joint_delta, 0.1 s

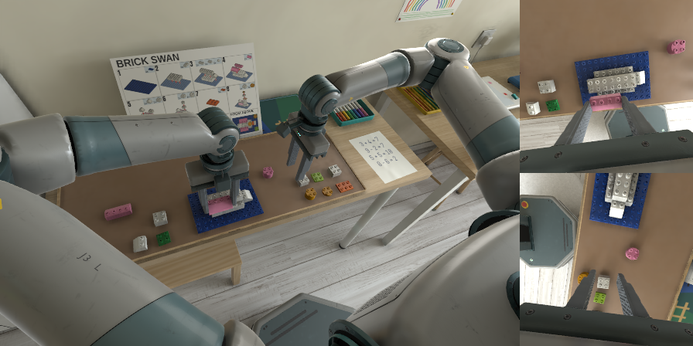R joints 94 32 -95 120 -89 86 5, 509 -110 93, 0 1 -100, 99 -11 0, 45. L joints 109 34 -115 123 96 -70 76, 505 134 92, 0 1 -100, -14 -99 -1, 62. Torso joints 579. Camera 167 268 713, 49 -36 -80, -50 -86 8

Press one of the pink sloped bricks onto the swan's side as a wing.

R481549481528468489476500 L490491500501489509514489 T499
